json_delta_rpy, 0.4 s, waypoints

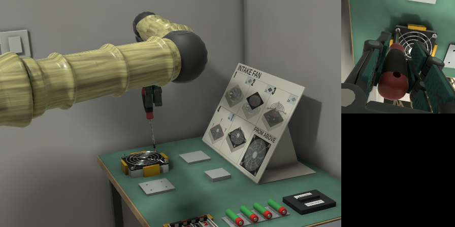R 803 224 205, 0 0 -100, -43 -90 0, 31. Base. Camera -109 -1119 631, 57 78 -28, 80 -60 -6

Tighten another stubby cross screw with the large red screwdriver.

{"arm": {"position": {"x": -1.0, "y": -2.3, "z": -5.2}, "rotation": {"roll": 0.1, "pitch": 0.3, "yaw": -25.4}, "grip": 0.00}}
